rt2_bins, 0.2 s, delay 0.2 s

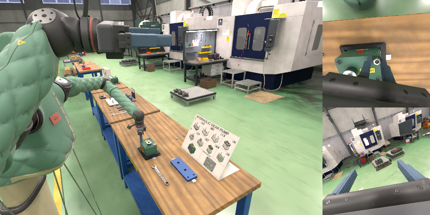R 600 -457 873, 100 3 -7, 2 -99 -11, 110. L 535 382 100, 0 0 -100, -3 100 0, 25. Base. Camera 539 -869 881, 12 91 -38, 99 -16 -5

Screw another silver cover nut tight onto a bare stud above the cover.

0 128 128 128 128 128 128 0 128 128 128 128 128 210 197 128 128 128
